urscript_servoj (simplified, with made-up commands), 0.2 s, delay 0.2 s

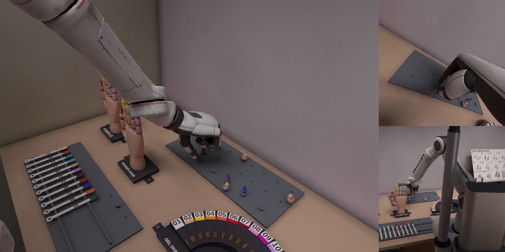R joints -34 39 105 -116 23 125, 661 343 49, 15 3 -99, 98 13 15, 2, tips 22 49 177, 23 83 178, 9 62 106, -14 57 94, -31 56 85. Torso joints 519. Base. Camera 372 -213 548, 34 77 -54, 92 -40 2
servoj([-0.6001, 0.6868, 1.8344, -2.0304, 0.4029, 2.1891])
rq_move(251)
set_thumb([0.022, 0.049, 0.177])
set_index([0.023, 0.083, 0.178])
set_middle([0.009, 0.062, 0.106])
set_ring([-0.014, 0.057, 0.094])
set_little([-0.031, 0.056, 0.085])
set_torso([0.519])
set_base([0.000, 0.000, 0.0000])

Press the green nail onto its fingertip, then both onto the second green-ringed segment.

servoj([-0.5997, 0.6911, 1.8349, -2.0461, 0.4057, 2.2046])
rq_move(255)
set_thumb([0.022, 0.059, 0.177])
set_index([0.024, 0.075, 0.178])
set_middle([0.009, 0.062, 0.105])
set_ring([-0.015, 0.057, 0.094])
set_little([-0.030, 0.056, 0.085])
